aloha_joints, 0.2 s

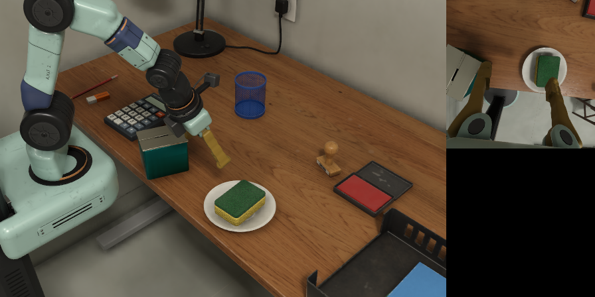R joints 36 6 131 26 27 -52, 314 -126 133, 37 -1 -93, -9 -100 -2, 100. Torso joints 624. Camera -195 -763 783, 51 59 -63, 75 -66 -1
[0.620, 0.102, 2.291, 0.458, 0.473, -0.905, 1.00, 0.624]

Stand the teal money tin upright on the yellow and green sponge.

[0.456, 0.014, 2.347, 0.256, 0.499, -0.496, 1.00, 0.624]
